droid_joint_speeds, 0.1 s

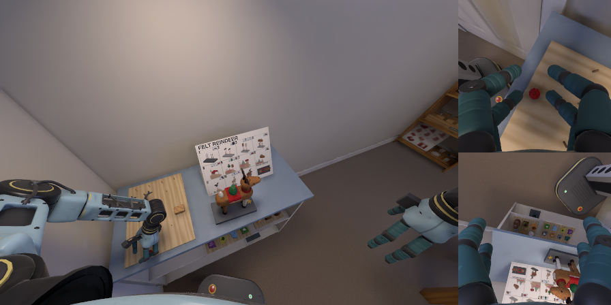R joints 121 108 -115 136 -92 100 75, 302 -380 378, 0 0 -100, -71 71 0, 112, tips 19 -66 131, 19 66 131, -19 66 131, -19 -66 131. L joints 58 59 -119 98 70 -72 -71, 202 376 67, -48 31 -82, 54 84 -1, 30, tips 19 23 131, 19 -23 131, -19 -23 131, -19 23 131. Torso joints 859. Base. Camera 131 11 799, 67 10 -73, 14 -99 0

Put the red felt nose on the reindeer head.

[0.00, 0.00, 0.00, 0.01, 0.00, 0.00, 0.00, 0.00, 0.000, 0.000, 0.000, 0.000, 0.000, 0.000, 0.000, 0.000, 0.000, 0.000, 0.000, 0.000, -0.01, 0.00, 0.00, -0.01, 0.00, 0.01, -0.01, 0.73, 0.000, 0.000, 0.000, 0.000, 0.000, 0.000, 0.000, 0.000, 0.000, 0.000, 0.000, 0.000, 0.000, 0.000, 0.000, 0.00]
